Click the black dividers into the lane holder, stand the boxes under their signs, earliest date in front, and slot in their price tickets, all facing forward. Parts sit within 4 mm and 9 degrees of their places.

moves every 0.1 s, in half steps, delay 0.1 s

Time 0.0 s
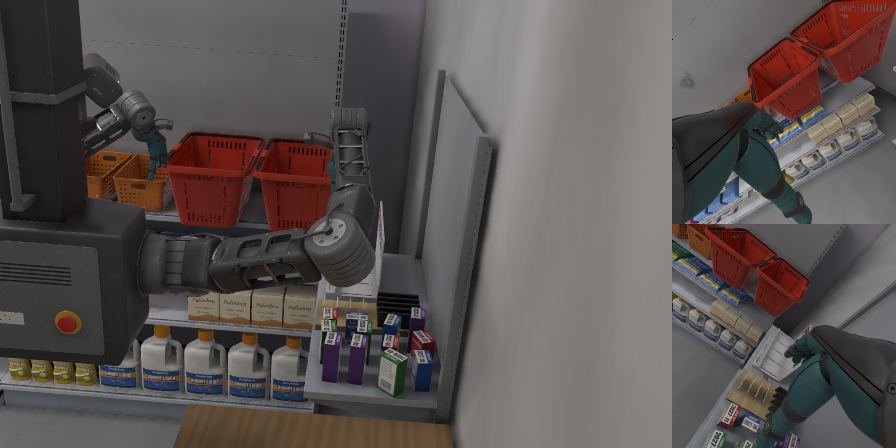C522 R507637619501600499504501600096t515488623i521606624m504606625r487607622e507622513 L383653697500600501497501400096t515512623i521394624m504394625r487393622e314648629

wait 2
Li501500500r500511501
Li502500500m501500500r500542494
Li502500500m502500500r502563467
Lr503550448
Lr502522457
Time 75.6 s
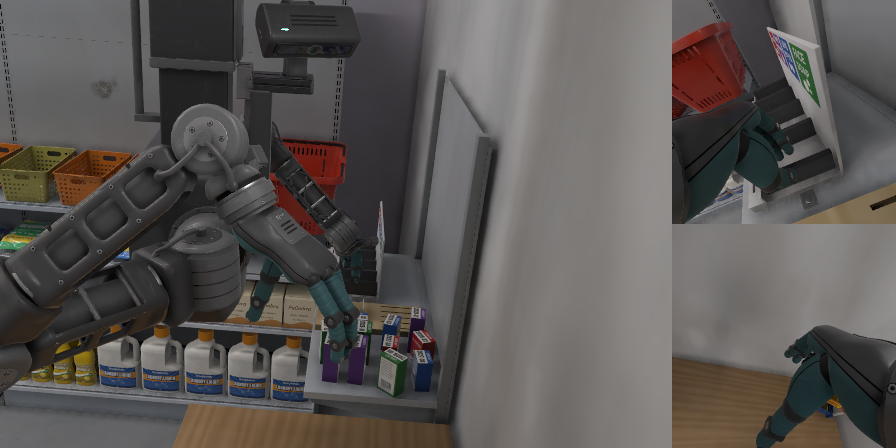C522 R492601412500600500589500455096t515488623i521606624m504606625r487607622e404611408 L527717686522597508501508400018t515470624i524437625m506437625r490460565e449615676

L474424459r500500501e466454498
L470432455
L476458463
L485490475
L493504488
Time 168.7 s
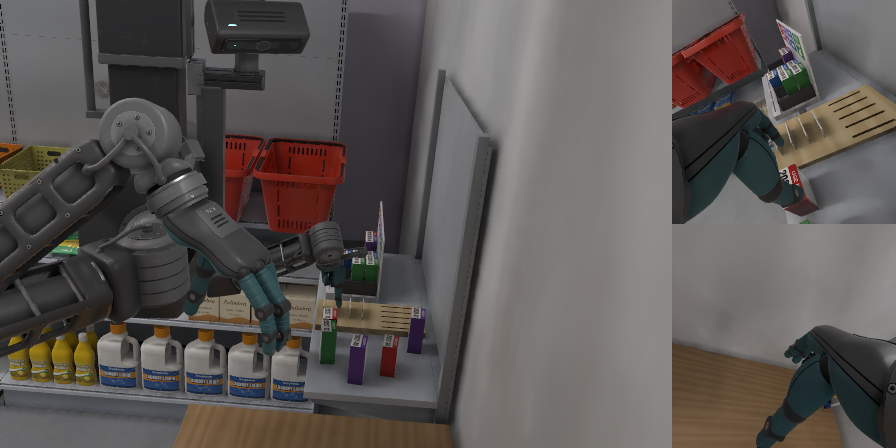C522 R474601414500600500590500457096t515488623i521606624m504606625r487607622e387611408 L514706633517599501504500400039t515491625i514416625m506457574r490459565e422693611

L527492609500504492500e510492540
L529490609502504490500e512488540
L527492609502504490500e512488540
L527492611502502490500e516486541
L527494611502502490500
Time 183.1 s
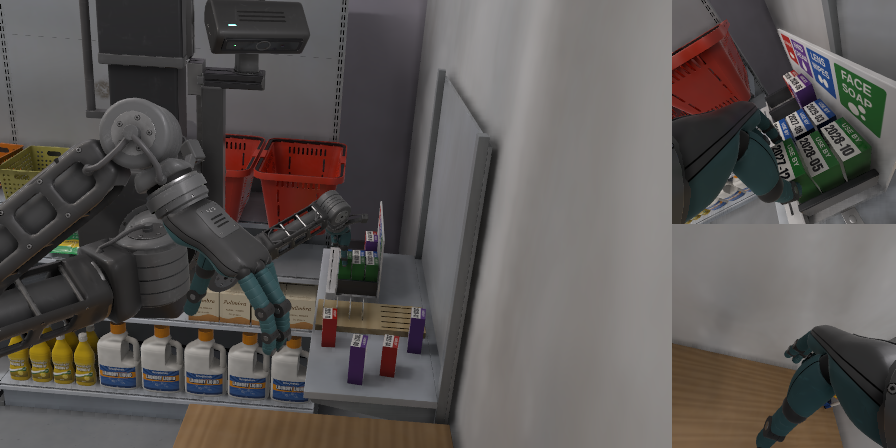C522 R474601414500600500590500457096t515488623i521606624m504606625r487607622e387611408 L519712698515599500496501400033t515487624i515423625m507455562r490456556e437690624

hold
L498502500500500500500
hold
hold
L500502500t501491499i501509499
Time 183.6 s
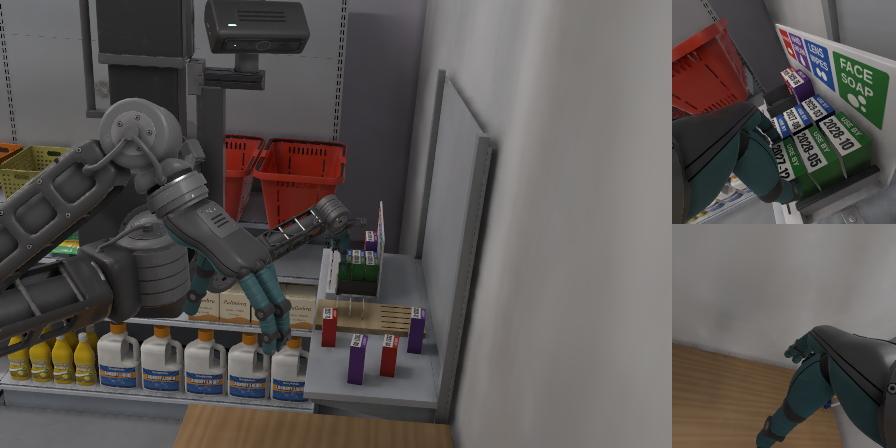C522 R475601414500600500590500457096t515488623i521606624m504606625r487607622e387611408 L519714698515599501496501400033t515487624i515423625m507455562r490456556e436690624

Lt500497500i500503500
Lt500501500i500499500
Lt500503500i500497500
Lt500504500i500496500
hold
Lt500501500i500497500m500501503r500501502
Lm500501504r500502504
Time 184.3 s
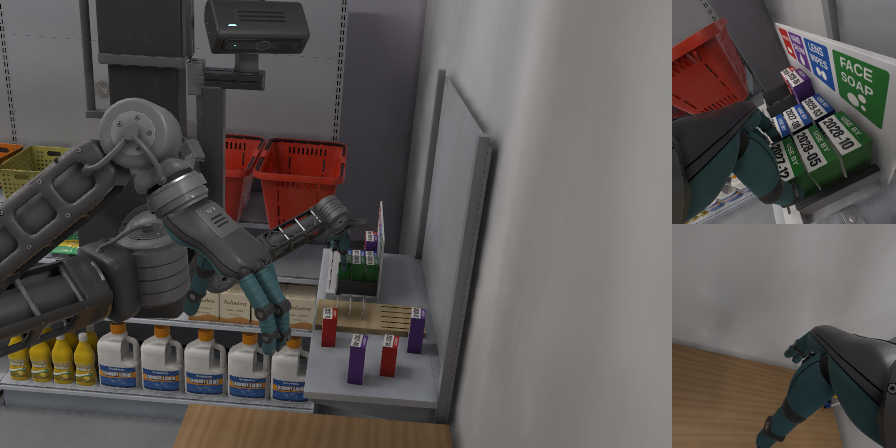C522 R474601414500600500590500457096t515488623i521606624m504606625r487607622e387611408 L519714698515599501496501400039t515491624i515418625m507455562r490456556e436690624

L500496500
L500474500
L500452496m500500503r500500502
L497450480m500500505r500501504e498498504
L494466456m500500506r500501505e488504491
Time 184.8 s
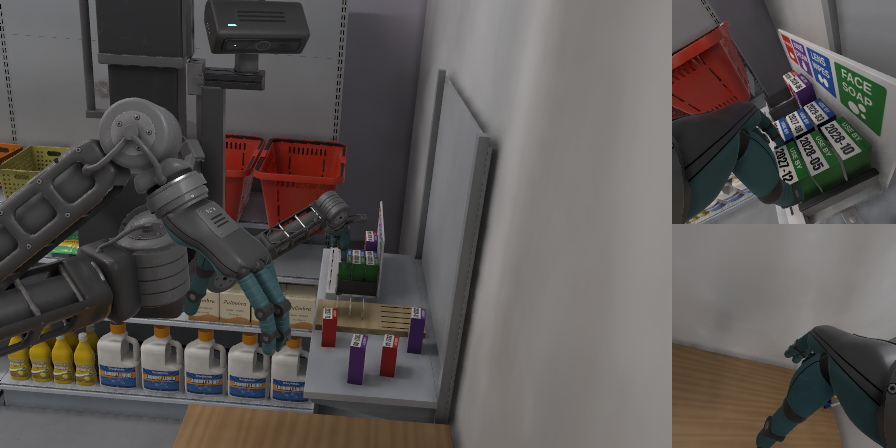C522 R474601414500600500590500457096t515488623i521606624m504606625r487607622e387611408 L519709698515599501496501400039t515491624i515417625m507456567r490458560e436690624

L488482422
L483492397m500500503r500500502
L483500383498498500500e456516456
L481506381r500500501e447508476
L481508383500498502500e444500497
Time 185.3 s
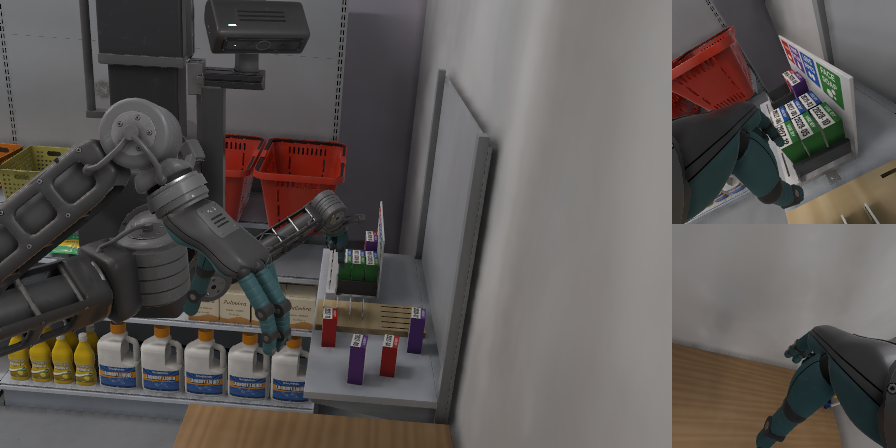C522 R475601414500600500590500457096t515488623i521606624m504606625r487607622e387611408 L516705677516599501496501400039t515491624i515417625m506457574r490459565e430692616

L481512383500498502500e452500492
L483514383498498502500e458496496
L483516383e467498485
L483516385498498500500e475500477
L483520389e479500489
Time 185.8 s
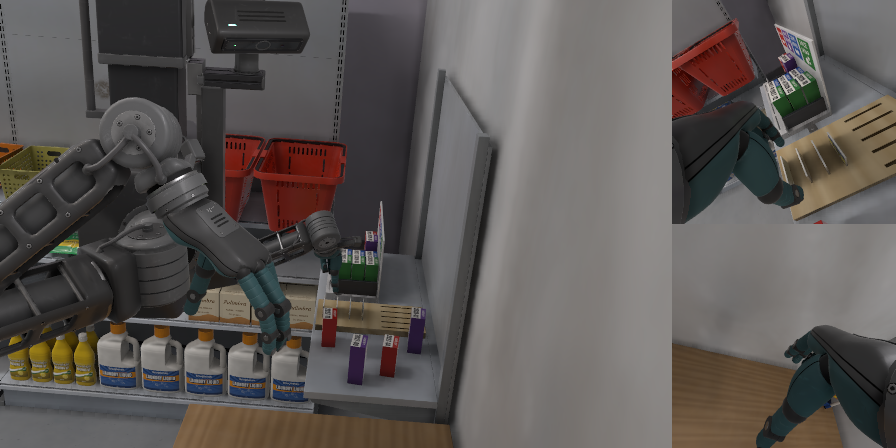C522 R474601414500600500590500457096t515488623i521606624m504606625r487607622e387611408 L511707647515599501498501400039t515491624i515417625m506457574r490459566e418692614

L486524415498498502500e484498499
L490528448e488498497
L497520476e494500492
L500510492500500500500
hold
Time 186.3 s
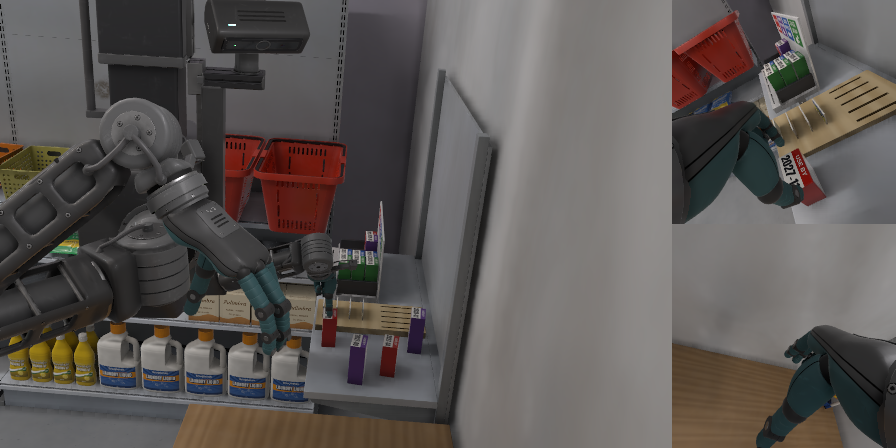C522 R474601414500600500590500457096t515488623i521606624m504606625r487607622e387611408 L508713628514599500499500400039t515491624i515417625m506457574r490459566e414692611

hold
hold
hold
L500514500
L502530500
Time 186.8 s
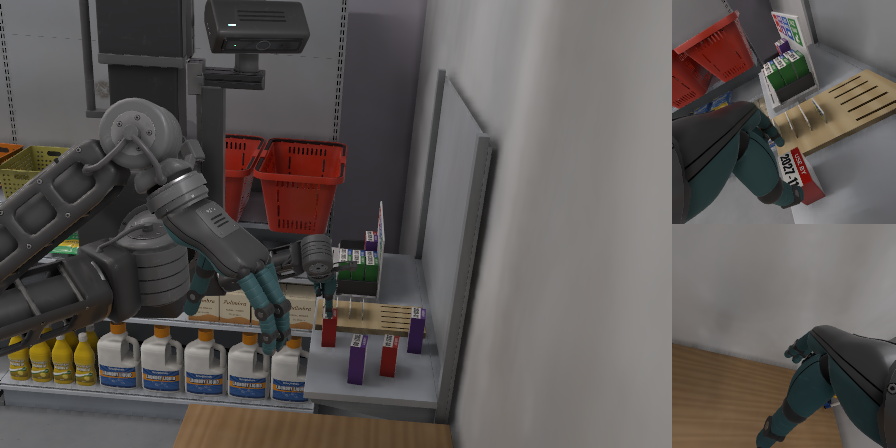C522 R474601414500600500590500457096t515488623i521606624m504606625r487607622e387611408 L509714628514599501499501400039t515491624i515417625m506457574r490459566e414692611

L500538498
L500532500
L500520500
hold
hold
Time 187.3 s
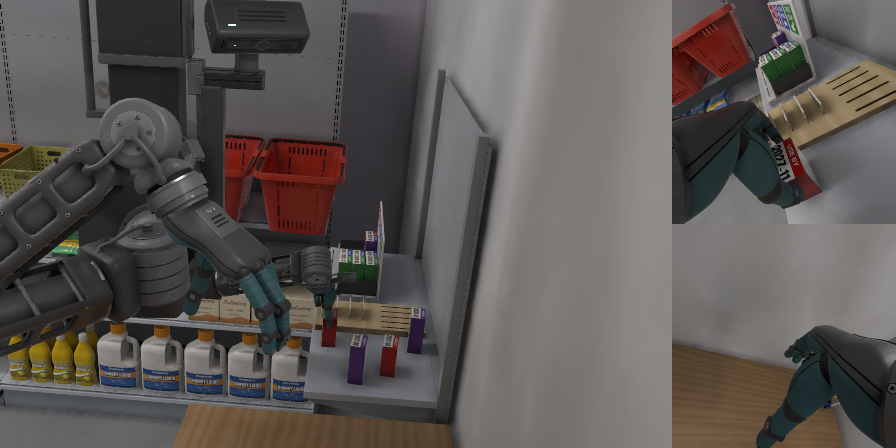C522 R474601414500600500590500457096t515488623i521606624m504606625r487607622e387611408 L509721628514599501500501400039t515491624i515417625m506457574r490459566e412692610

hold
Lt500495500i500505500
hold
Lt500495500i500505500
Lt500501500i500501500
Lt501496500i501505500
Lt501491500i501509499m500500497r500500497
Lt500488499i501511499
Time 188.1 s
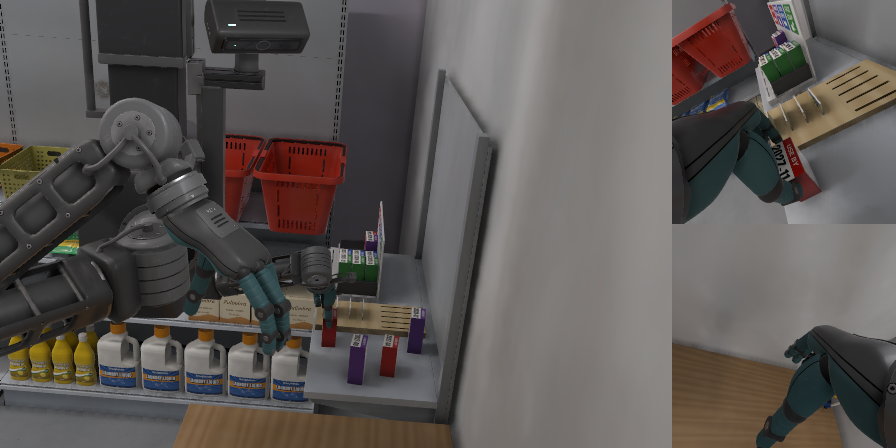C522 R474601414500600500590500457096t515488623i521606624m504606625r487607622e387611408 L509721628514599501499501400033t515487624i515422625m507456573r490459565e412692610

Lm500500497r500500497
L500486502t500487498i501512498m500500497r500500497
L502462504m500500497
L505438520t501488499i501513498m500500497r500499497
L508422546m500500497r500499497e529500531
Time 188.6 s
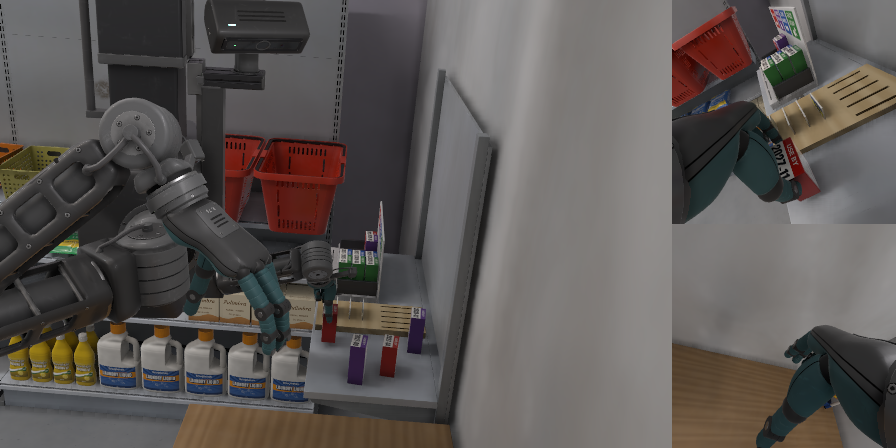C522 R474601414500600500590500457096t515488623i521606624m504606625r487607622e387611408 L509714630514599500499500400031t515486624i515422625m507456568r490459560e414692611

L509420572e534496543
L510430590m500500497r500499497e534494545
L511444600e530492545
L511454606e528488547
L511458608500502500500m500499498r500499499e528486547
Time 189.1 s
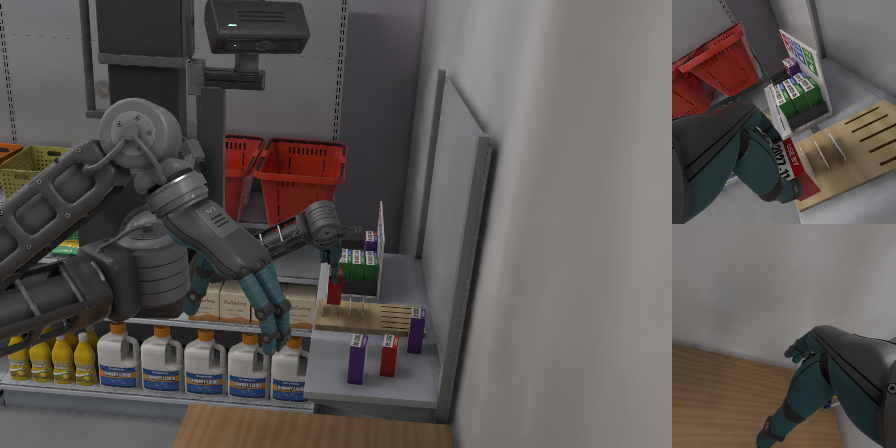C522 R474601414500600500590500457096t515488623i521606624m504606625r487607622e387611408 L511699649514599500499500400031t515486624i515423625m507456564r490458556e420691620

L513458608e528484547
L511462608e528482547
L511464610e528478547
L511472610e526476547
L513478612502502500500
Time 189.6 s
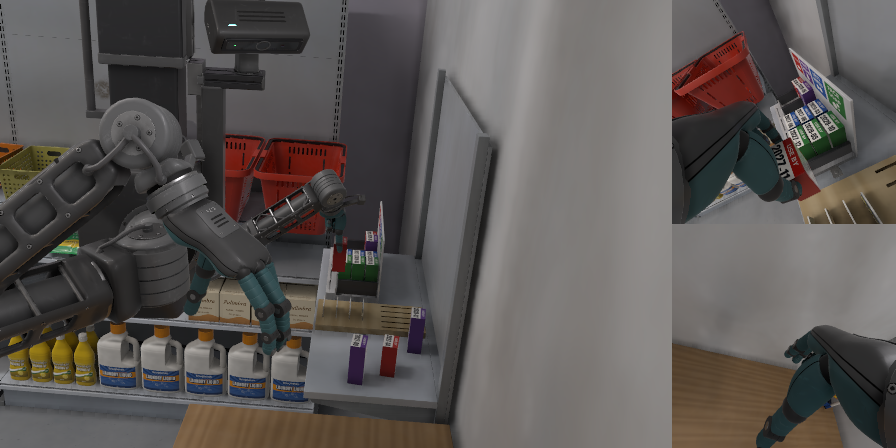C522 R474601414500600500590500457096t515488623i521606624m504606625r487607622e387611408 L514688680514599500498500400032t515486624i515423625m507455563r490457556e429685634

L513488614
L511494614
L511502614
L513508614e522468543
L513514614502502498500e522464543
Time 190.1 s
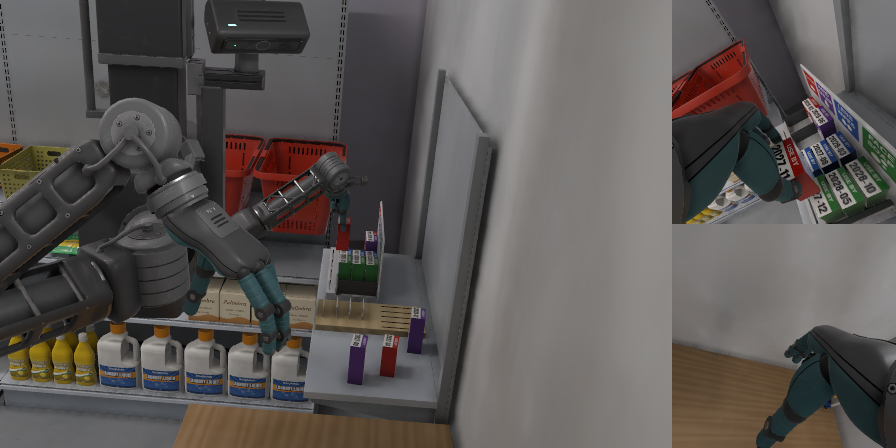C522 R474601414500600500590500457096t515488623i521606624m504606625r487607622e387611408 L516687707514599500497500400032t515486624i515423625m507455563r490457556e435680643

L511518614
L511526612
L515534607500502500500
L525540603
L540546596
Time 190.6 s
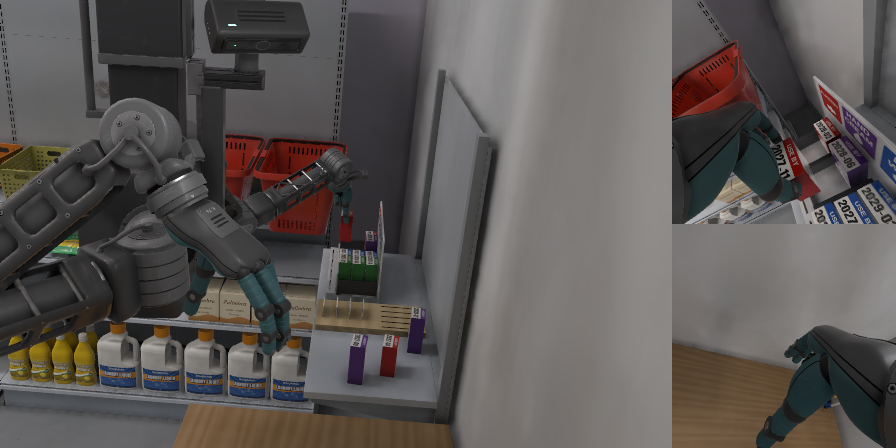C522 R474601414500600500590500457096t515488623i521606624m504606625r487607622e387611408 L520694738514599499496499400032t515486624i515423625m507455563r490457556e445667655

L547550576
L542548552
L529538527
L514520509
L506506502
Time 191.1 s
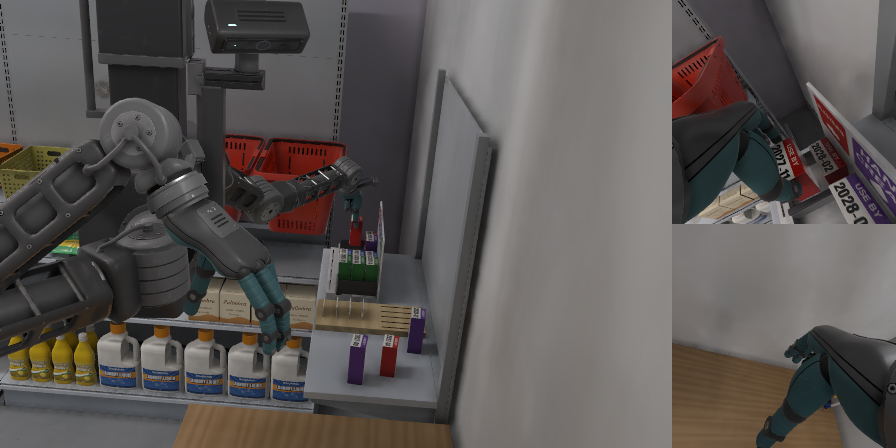C522 R475601414500600500590500457096t515488623i521606624m504606625r487607622e387611408 L528703750514599499496500400032t515486624i515423625m507455563r490457556e458657658

hold
L500500500502500500500
hold
hold
L508518506502502500500
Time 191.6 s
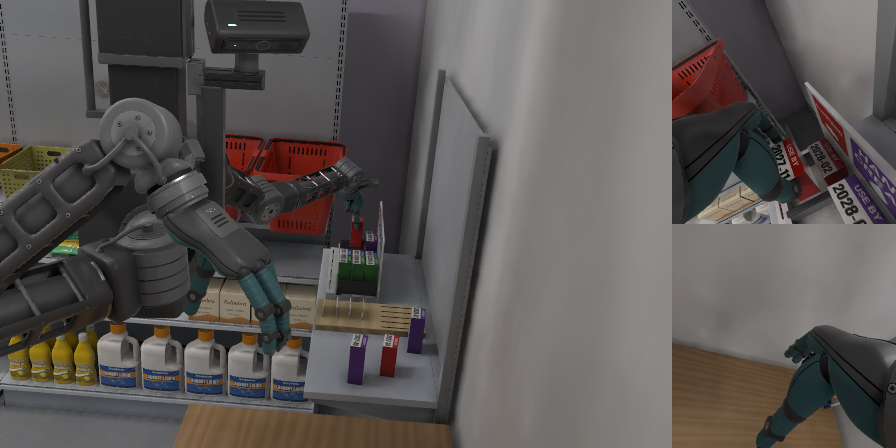C522 R474601414500600500590500457096t515488623i521606624m504606625r487607622e387611408 L528703751514599500496501400032t515486624i515423625m507455563r490457556e459657658

L513538511506502498500
L512550509
L506552506
L504542504
L504532502
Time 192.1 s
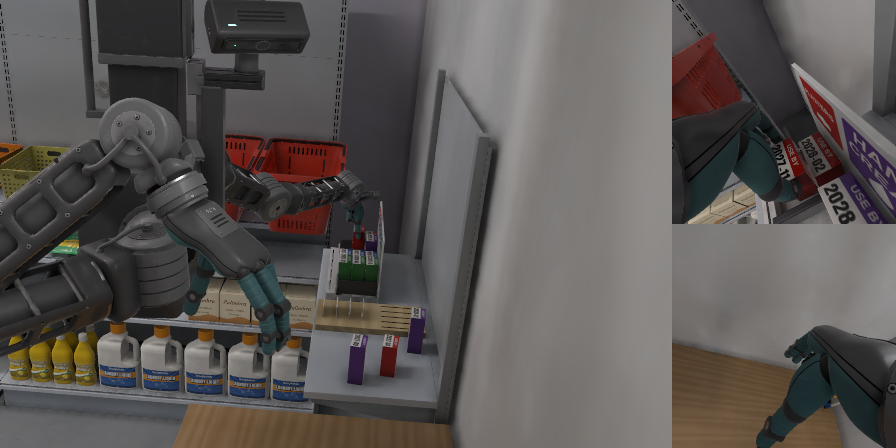C522 R474601414500600500590500457096t515488623i521606624m504606625r487607622e387611408 L531713753515599502495503400032t515486624i515423625m507455563r490457556e463654657

L502516502
hold
L500502500
hold
Lt501491499i501509499
Lt500497500i500503500
Lt500501500i500499500
Lt500503500i500497500
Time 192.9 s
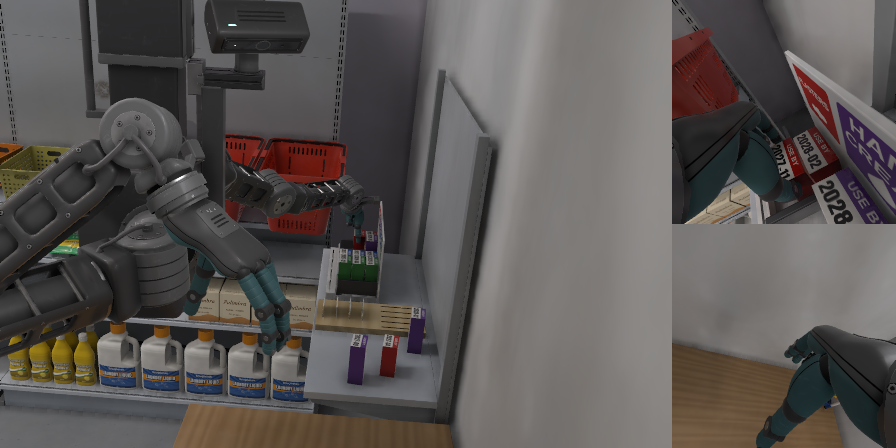C522 R474601414500600500590500457096t515488623i521606624m504606625r487607622e387611408 L531716753515599502495503400033t515486624i515422625m507455563r490457556e466652657

Lt500505500i500496500
Lt500504500i500497500
Lt500502500i500497500m500501503r500501502
Lm500501506r500501505
L500496500t500499500m500500506r500501505
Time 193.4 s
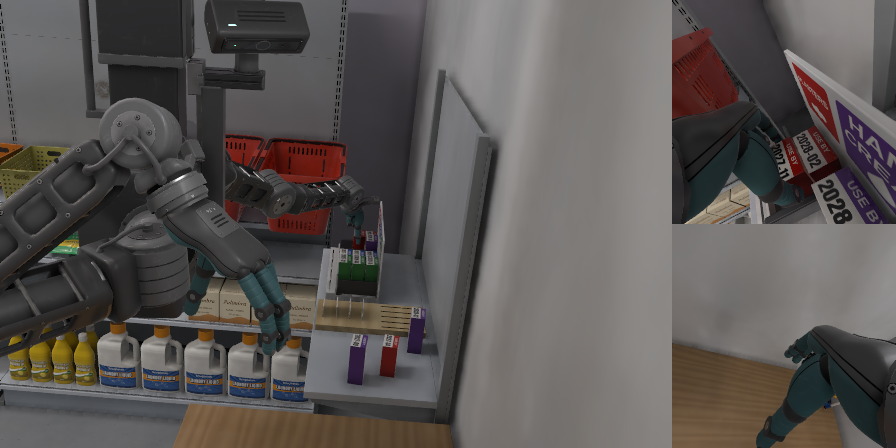C522 R474601414500600500590500457096t515488623i521606624m504606625r487607622e387611408 L531716753515599503495503400040t515491624i515417625m507456563r490457556e466652657

L500476500m500500506r500501505
L498456496m500500506r500501505
L495450480r500501504
L490460454r500501503
L486472423
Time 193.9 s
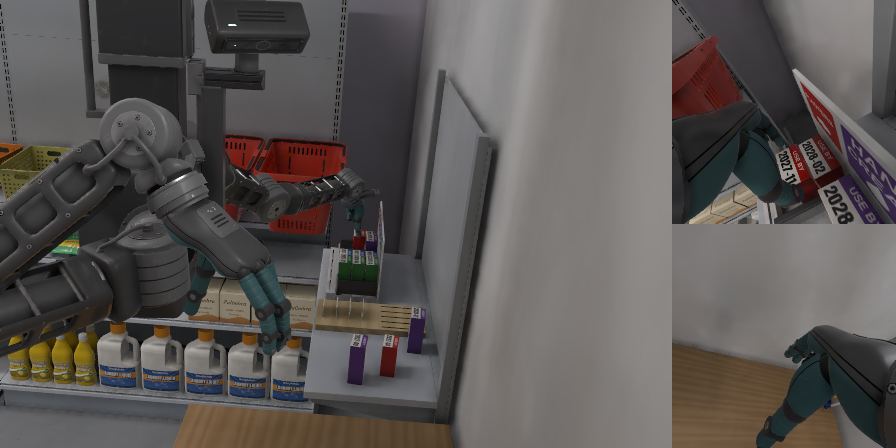C522 R475601414500600500590500457096t515488623i521606624m504606625r487607622e387611408 L530708750515599503495504400039t515490624i515416625m507456574r490459565e458660656

L484476403
L489480390498502498500
L497484384e444554464
L503490382498502498500
L507494382498504498500
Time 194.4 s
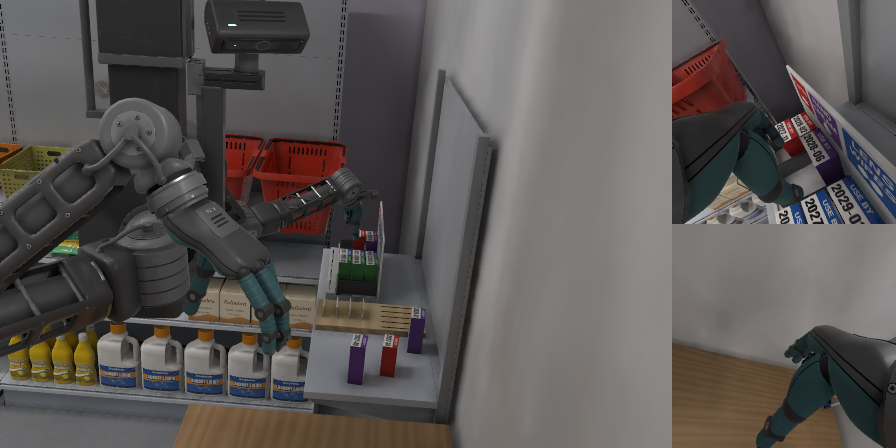C522 R474601414500600500590500457096t515488623i521606624m504606625r487607622e387611408 L528703727516599503494504400039t515490624i515416625m507456574r490460566e445673649

L509496383498504496500
L511498383498504496500
L513500383
L513502381498504498500e484526459
L513504381498504496500e484524459
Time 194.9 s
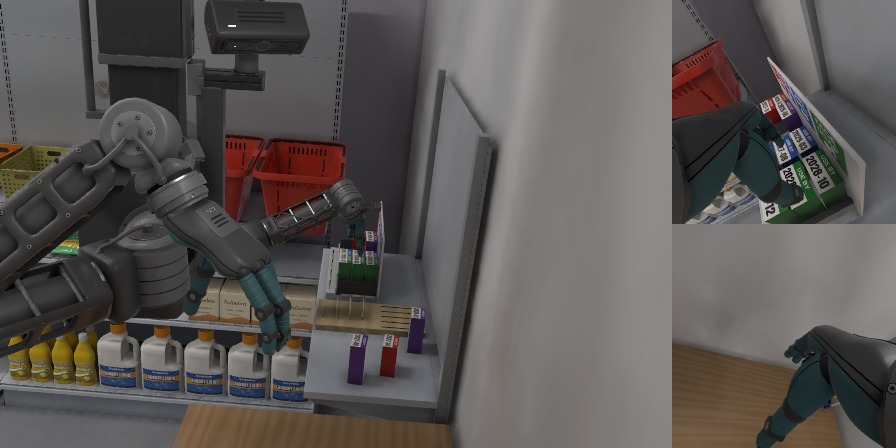C522 R474601414500600500590500457096t515488623i521606624m504606625r487607622e387611408 L531702694519598501492503400039t515490624i515416625m507456574r490460566e437685635

L513506383498504496500e488522456
L515508383498504496500e494522454
L515508383498504496500e498520456
L515508385498504496500e500518456
L517508385498504498500e504516454
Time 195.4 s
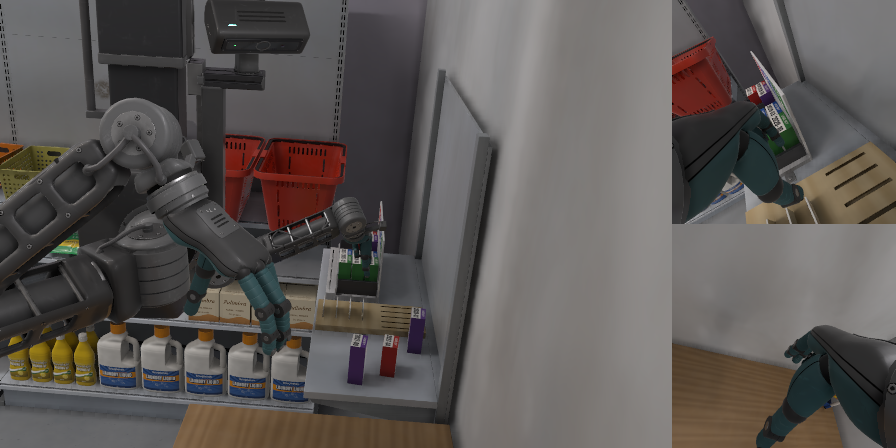C522 R474601414500600500590500457096t515488623i521606624m504606625r487607622e387611408 L534704664523597500488502401039t515490624i515416625m507456574r490460566e435690624

L517510383498504498500e506514454
L519510383498504496500e508514454
L517512385498504496500e510510458
L519512385498504496500e513504479
L519512385e517502483
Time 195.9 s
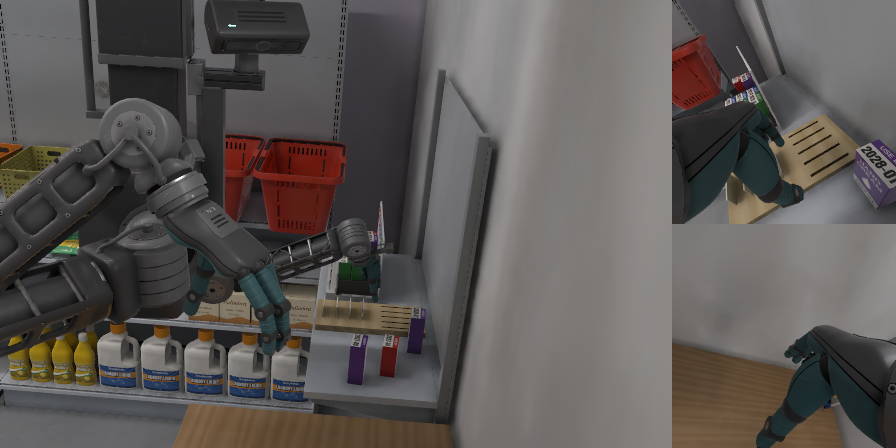C522 R474601414500600500590500457096t515488623i521606624m504606625r487607622e387611408 L539706637525597498485501401039t515490624i515416625m507456574r490460566e437693615

L519512387498502498500e523500483
L517516385498502498500e527500481
L517518389498504498500e527500473
L514522411e518502465
L511524435e511502467
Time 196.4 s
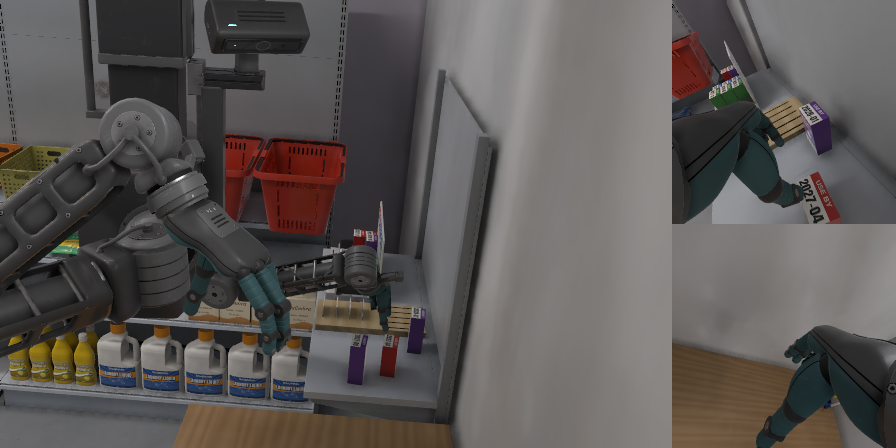C522 R474601414500600500590500457096t515488623i521606624m504606625r487607622e387611408 L544711605527596496483501402039t515490624i515416625m507456574r490460566e444693607

L504518466e503502482
Le502502494
hold
hold
L500500500
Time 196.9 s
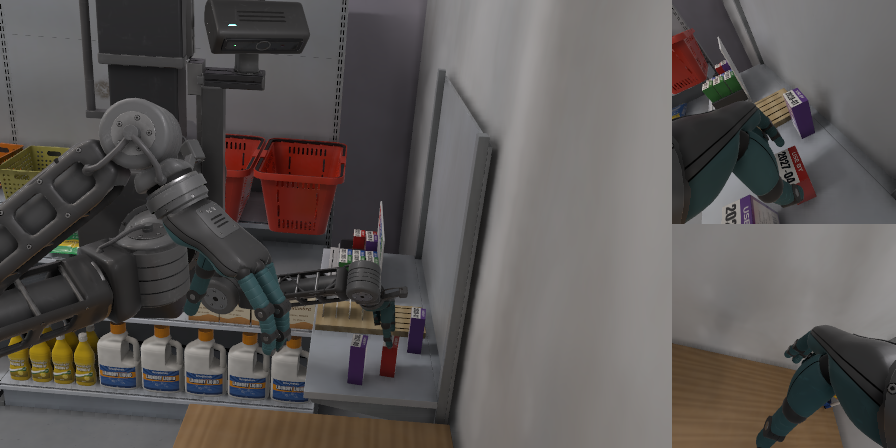C522 R474601414500600500590500457096t515488623i521606624m504606625r487607622e387611408 L545713599527596496482500402039t515490624i515416625m507456574r490460566e444693605

hold
L498496510
L495484530
L491476560
L486478589500500498500
L483482609e471494557
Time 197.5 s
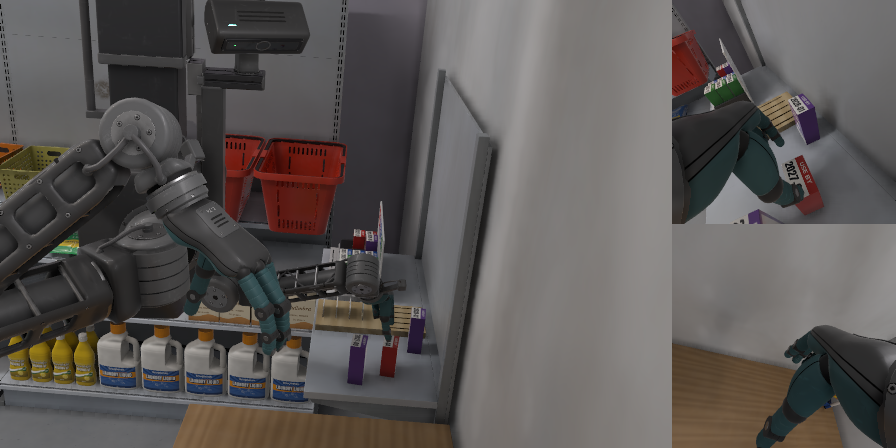C522 R474601414500600500590500457096t515488623i521606624m504606625r487607622e387611408 L544711604527596495482500402039t515490624i515416625m507456574r490460566e443693608

L481486615500498498500e469490561
L481486617500496498500e469488557
L481488617
L481488617500498496500
L481490617500496496500
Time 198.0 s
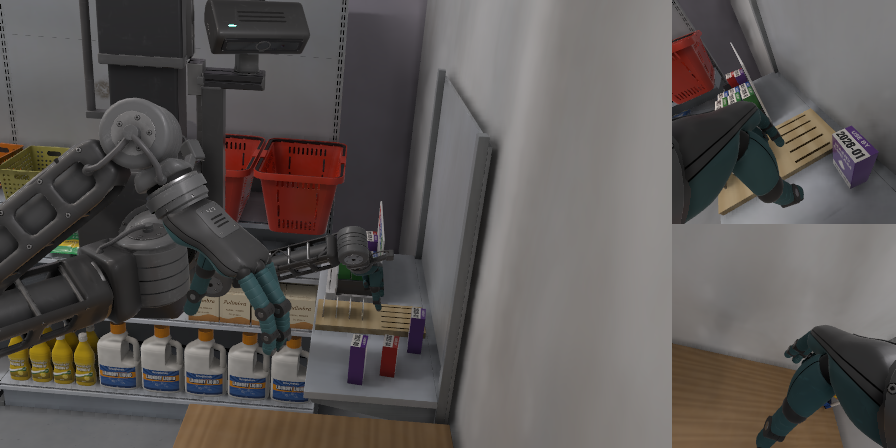C522 R474601414500600500590500457096t515488623i521606624m504606625r487607622e387611408 L539707633529596495484500401039t515490624i515416625m507456574r490460566e435691622

L481490617500496496500e472482543
L483490617500496496500e476480545
L483490619e478480541
L483492617500496496500e484482535
L483492615500496496500e488480535
